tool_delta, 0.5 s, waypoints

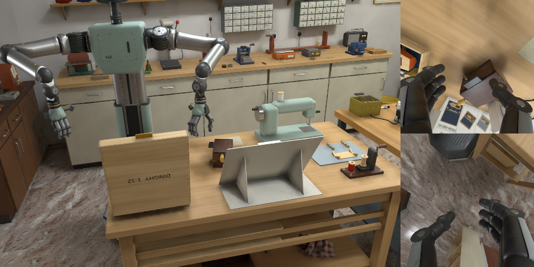R -759 716 1640, 0 100 -1, 74 -1 -68, 45, tips 0 -32 145, 23 31 147, 0 30 147, -23 30 146. L -21 736 1648, 2 99 -17, 81 8 58, 84, tips 0 51 145, 23 -50 147, 0 -50 147, -23 -50 146. Base. Camera 1675, -2 41 91, 100 4 0

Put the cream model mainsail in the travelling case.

R500500500500500500499t500500500i500500500m500500500r500500500 L515560492492508436501t500500500i500500500m500500500r500500500 B500500500
